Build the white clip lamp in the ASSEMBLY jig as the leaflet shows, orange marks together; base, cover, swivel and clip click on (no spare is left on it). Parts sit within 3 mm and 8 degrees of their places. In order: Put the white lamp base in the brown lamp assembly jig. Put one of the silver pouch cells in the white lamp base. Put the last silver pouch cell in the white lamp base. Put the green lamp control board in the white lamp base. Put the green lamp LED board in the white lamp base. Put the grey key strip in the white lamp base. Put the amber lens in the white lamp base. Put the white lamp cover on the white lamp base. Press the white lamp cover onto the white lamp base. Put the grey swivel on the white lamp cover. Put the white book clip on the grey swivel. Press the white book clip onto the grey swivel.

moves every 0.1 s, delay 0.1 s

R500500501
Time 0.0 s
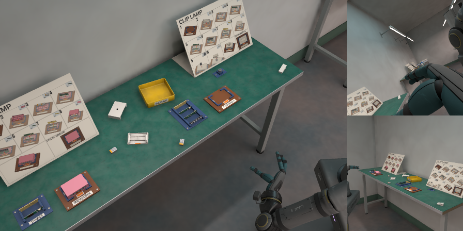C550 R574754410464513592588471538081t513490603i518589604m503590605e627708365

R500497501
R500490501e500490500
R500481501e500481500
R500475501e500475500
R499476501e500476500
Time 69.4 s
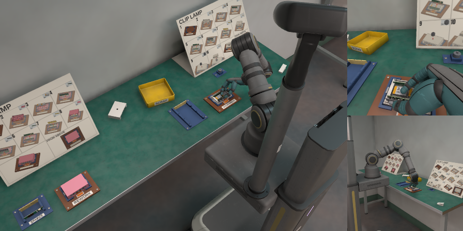C550 R555801532448566446448525582007t512526605i513555605m506537562e561705501

R513486508
R507493504
R501498501
hold
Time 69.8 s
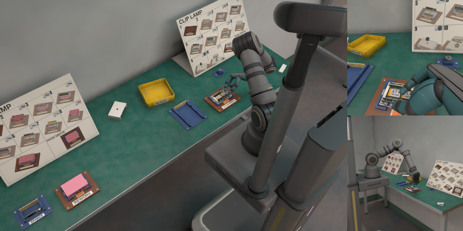C550 R559797534447566446448525582006t512526605i513553605m506537562e562704500

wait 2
R478501497502499502500
R456503493504498505500
R440504490506496507500
R438505489507496507500
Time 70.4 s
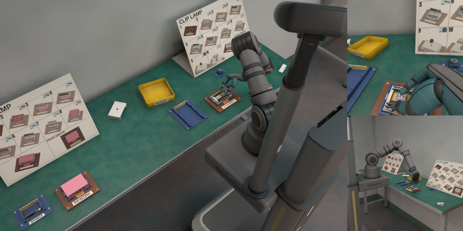C550 R552797533446566447447522582006t512526605i513553605m506537562e560703499

R438504490507496507500
R438504490507497507500
R438504490507497507500
R440505490506497507500e479504492
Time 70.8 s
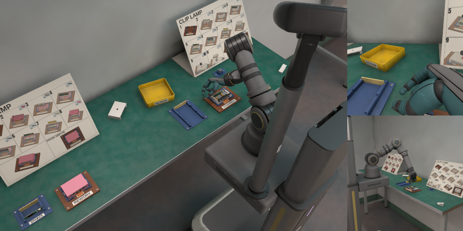C550 R530799529443565450441511580006t512526605i513553605m506537562e554702496

R447506490505497505500
R456509491503498504500
R469511493
R480513494501500501500
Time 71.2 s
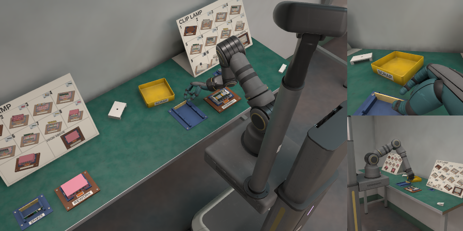C550 R510801525441564452438501578006t512526605i513553605m506537562e547704493

R488513495
R493512495
R496508497
hold
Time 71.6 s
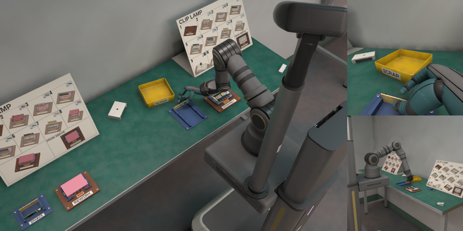C550 R504806523440564452438500578006t512526605i513553605m506537562e544707494

R500501500
hold
hold
Rt500505500i500495500
R501500501
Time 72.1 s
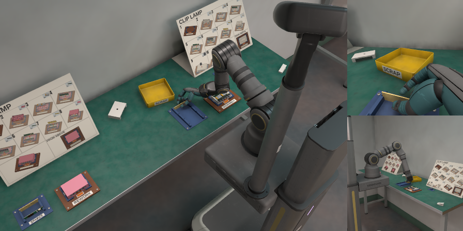C550 R503807523440564452438500578006t512526605i513553605m506537562e544708494

Rt500505500i501494500
Rt500505500i501494500
Rt500505500i501494500
Rt500505500
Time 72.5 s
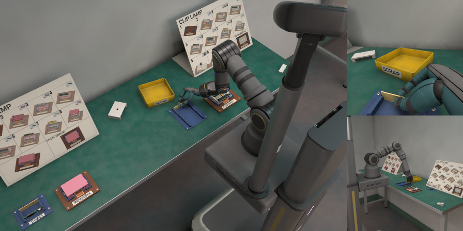C550 R504807523440564452438500578000t513532605i514546606m506537562e544708494

Rt500504499i500495499
Rt501507497i501492497m500500499
Rt501511495i502489495m500500497
R500498500t501512495i502489495
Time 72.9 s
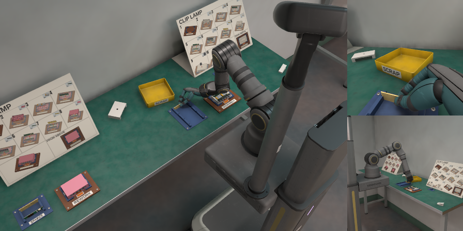C550 R504807523440564452438500578000t513534605i514544606m506537561e544708494

R500489500i502489496m500500497
R503479501500501500500m500500497
R515473506499502500500t501511496
R530474512499503499500m500500497
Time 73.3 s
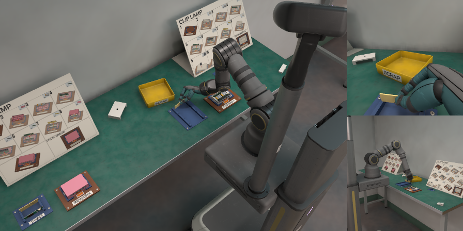C550 R504803523440565453438500579000t512534604i514544606m506537557e545706493

R546482518498505499500
R556491522498506498500e519497509
R562497524497507498500m500500498e520505513
R563499524497506498500
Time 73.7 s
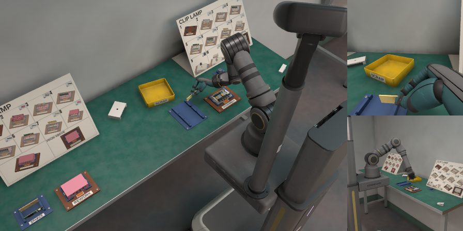C550 R520797530438565455443503582000t512534604i514543606m506537555e551700493

R563500524497506498500
R561501524497506498500t502511496m500501499
R550508520498506499500
R536513514499504499500
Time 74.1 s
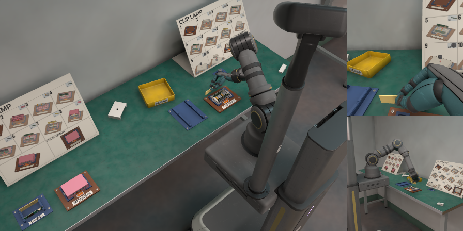C550 R542797539436564458450507586000t512534604i514543606m506537553e559703499

R519512507
R508507503500501499500
hold
hold
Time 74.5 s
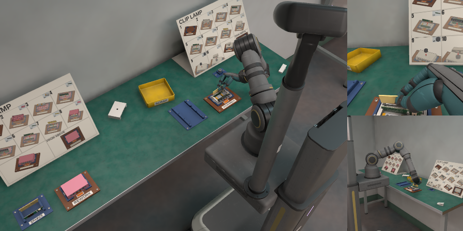C550 R549801542435565459453508588000t512534604i514544606m506538553e564708503

hold
R499502499503503498500
R499504499506506496500
R499503499506506496500
R499502499
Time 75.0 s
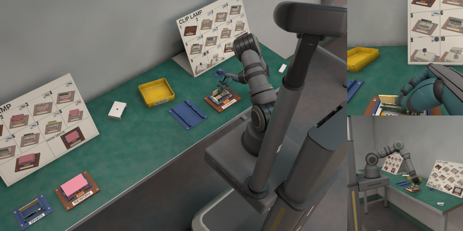C550 R549802542435567464456506590000t512534604i514544606m506538553e563707502

hold
R500500500
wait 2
R500502500
R500504500t503511496
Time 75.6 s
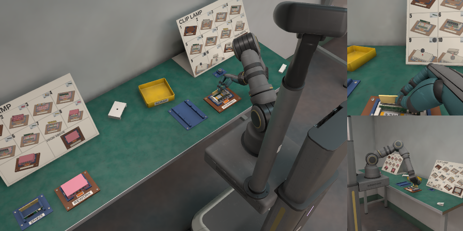C550 R549802541436569467459504591000t512534604i514544606m506538553e562706501

R499505500
R498503499499500500500
R499503500497500503500
R500503500496500505500
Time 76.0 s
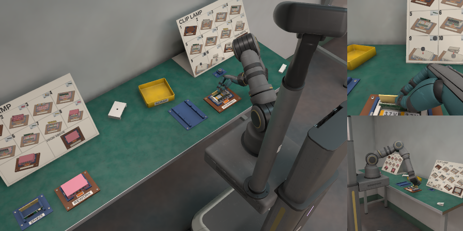C550 R549804541436569467459505591000t513534604i514543606m506538553e562707502

R501503501496500505500
hold
R500501500
hold
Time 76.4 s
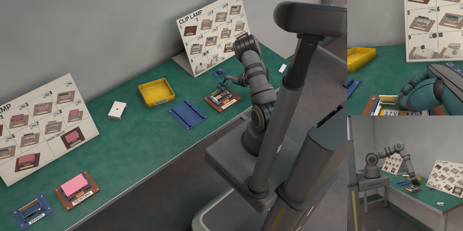C550 R549804541432565464458507591000t513534604i514544606m506538553e564710503

hold
Rt502509497i501491496
Rt501503499i501496499
Rt500499500i500501500
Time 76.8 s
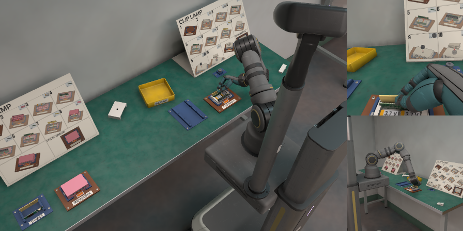C550 R549804541432564464458507591000t513534604i514544606m506538553e564710503

Ri500501500
Rt500498500i500501500
Rt500498500i500503500
Rt500495499i499509500m500500501
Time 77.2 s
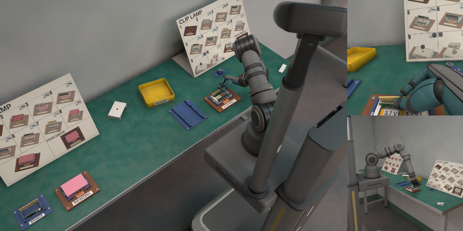C550 R549804541432565464458507591000t513532605i514544606m506538553e564710503

Rt500492500i498515500m500499504
Rt500494500i498510498m500498506
Rt500498500i499504499m500498504
R500499500i500499500m500499503
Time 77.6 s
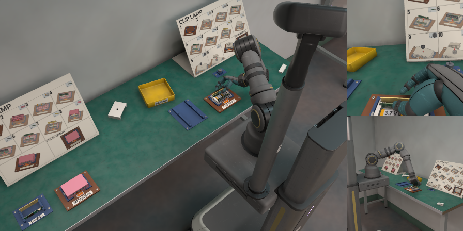C550 R549805541432565464458507591008t512525604i513555605m506536557e564710503

R500495500t500501500m500500502
R501489500i500498500
R509484502m500500502
R517482504i500499500
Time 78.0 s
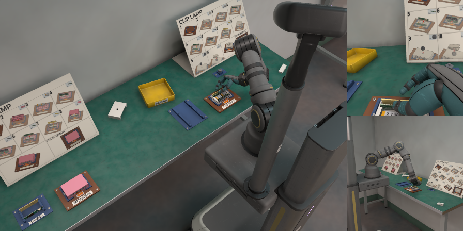C550 R549802541432565464458507591006t512526604i513553605m506536560e564708503

R516487504m499500502
R509493502
Rm500501501
R500500500m500501501
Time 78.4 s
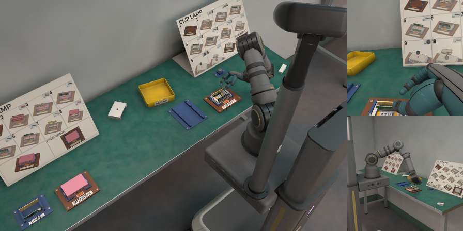C550 R554798542432565464458507591006t512526604i513553605m505535562e566706502

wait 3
R479499492501494500500t500494500i500505500e487498496
R459499483501489500500t500489500i500511500
R442499475501485500500t500484500i500516500
R440499474501484500500t500482500i499518500
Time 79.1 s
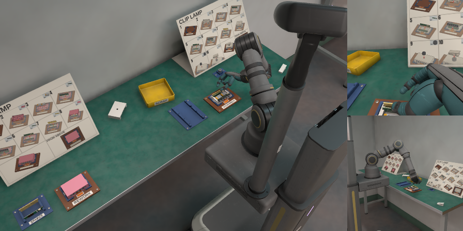C550 R548798540435565461453506588012t512522604i513557605m505536562e563705501

R441498474502484500500t500481500i499518500
R441498474502484500500i500513500
R441498474502484500500
R441498475501484500500
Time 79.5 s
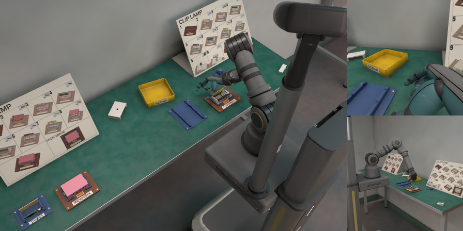C550 R527798530444566450437504577044t512501605i512579606m505536562e554702496

R441498475501484500500e474500485
R440498474502484500500
R441499474502484500500
R441499474502484500500
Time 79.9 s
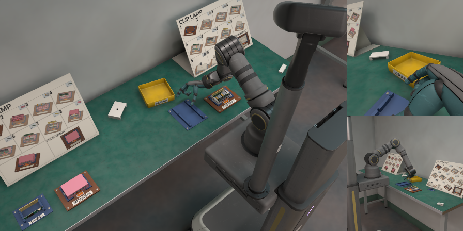C550 R509797521453567442424503565048t512498604i513581606m505536562e545702490

R441498474501484500500
R441498473501484501500
R441498474502484501500
R441498474502484501500
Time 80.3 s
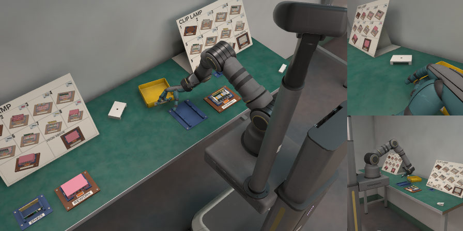C550 R485797510468568434411502546048t512498604i513581606m505536562e537704486

R441498474502485501500
R445498475501486501500
R462499482501490501500
hold
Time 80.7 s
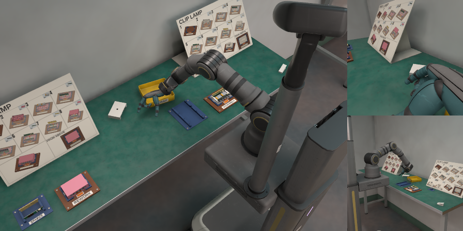C550 R464797500481569430404501527048t512498604i513581606m505536562e530711482

hold
R501499501
hold
hold
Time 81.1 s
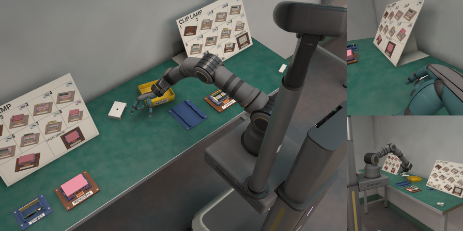C550 R460797497484569430403500523048t512498604i513581606m505536562e528713481

hold
B504501499
B515503498
B531506497
B546508495
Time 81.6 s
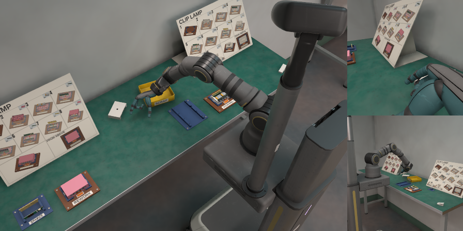C550 R458796500483570430403499524048t512498604i513581606m505536562e527713482

B554510494
B556510494
B552510495
B542508496
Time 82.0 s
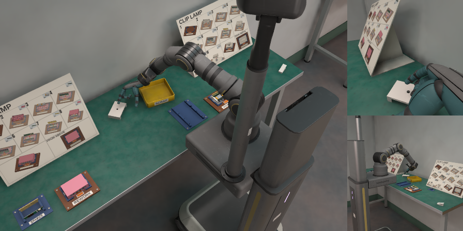C550 R443797515482569430403500525048t512498604i513581606m505536562e512713497

B528505497
hold
hold
hold
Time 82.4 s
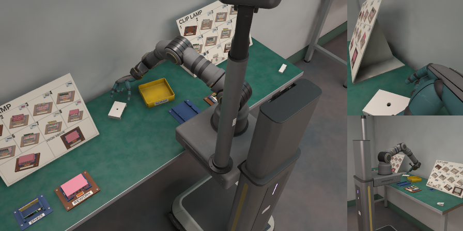C550 R434797524482569430403500526048t512498604i513581606m505536562e502713506

hold
hold
hold
hold
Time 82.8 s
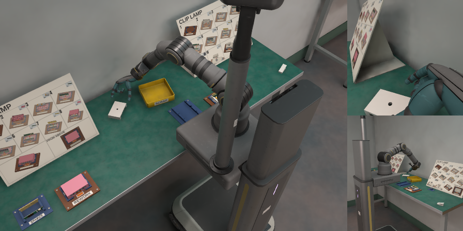C550 R435797524481569430403500526048t512498604i513581606m505536562e503713505

R497507496
R493514492
R490520489
R490520489
R493517490
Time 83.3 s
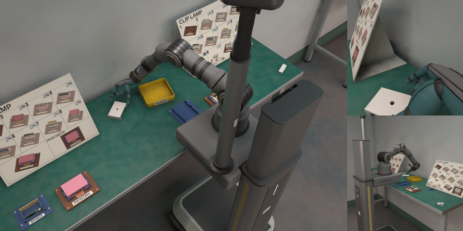C550 R433801522482569430403500526048t512498604i513581606m505536562e501716505

R495514492
R498512493
R498511494
R500508496
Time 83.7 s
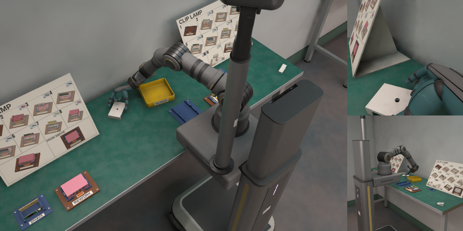C550 R430806518481569430403500526048t512498604i513581606m505536562e500720505

hold
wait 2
Rt500505500i500496500
hold
Rt500505500
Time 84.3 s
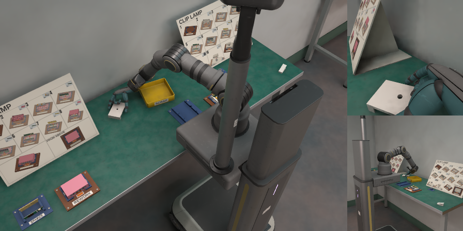C550 R430809517481569430403500526045t512500604i513579606m505536562e500721505

Rt500505500i500497500
Rt500505500i500497500
Ri500497500
Rt500504500i500497500
Rt500501500i500499500
Rt500505500i500495500m500500499
Rt501509500i501491500m500500497
Rt501510500i501490500
Rt501511500i501489500m500500497
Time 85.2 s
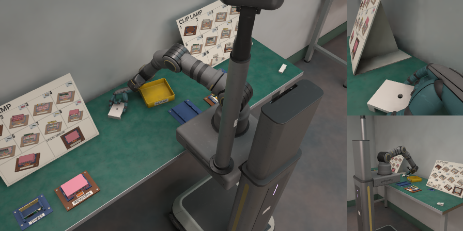C550 R430809517481569430403500526036t512507604i513574606m505537561e500721505

Rt501511499m500500497
hold
Rm500500497
hold
R500494500
R500485500m500500498
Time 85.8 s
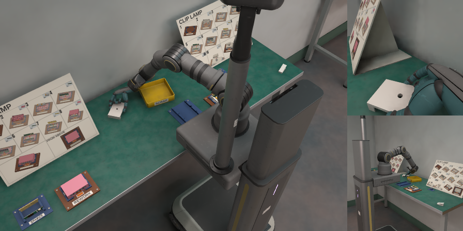C550 R430809517481569430403500526035t513508604i513573606m505537556e500721505

R507475501
R519469503500502500500
R535470506500505500500m500501498
R549477508500507500500
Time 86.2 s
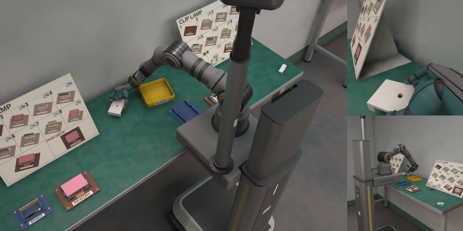C550 R432802518481570431404500526035t513508604i513573606m505537554e501714504

R559485509500508500500
R563489510500509500500
R564491509499509500500
R564492510499509499500
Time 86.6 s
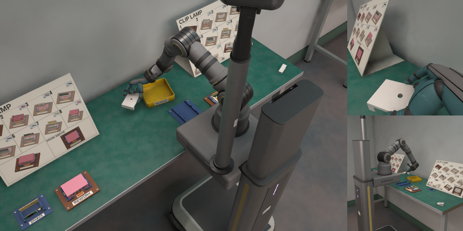C550 R448795520475570433406499535035t513508604i513573606m505538553e509700504

R564495509499509499500
R564496510500509499500
R565498509500509500500
R565498510500509500500e519495510
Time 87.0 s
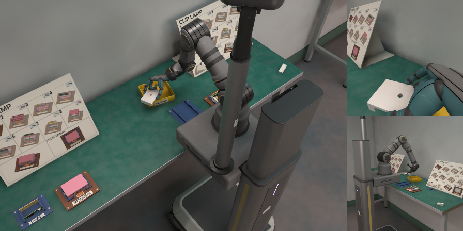C550 R473792524466570437412500547035t513508604i513573606m505538553e517693506

R565499509499509500500
R564499509499509500500
R564499509499509500500
R564499509500509500500
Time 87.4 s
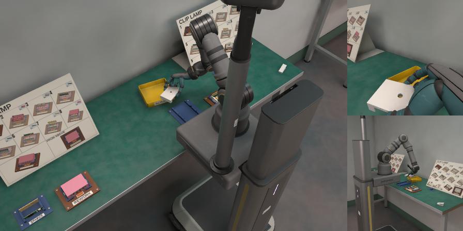C550 R496792528459569441418500557035t513508604i513573606m505538553e525692510

R564500509500509499500
R563502509500509499500
R563504509500509500500
R563505509500509500500
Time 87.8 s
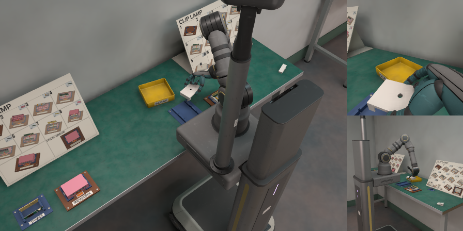C550 R519792532452570447425500567035t513508604i513573606m505538553e534693516

R563506509500509500500
R563507509499509500500
R555512507499508500500e528524517
R541518505500506499500
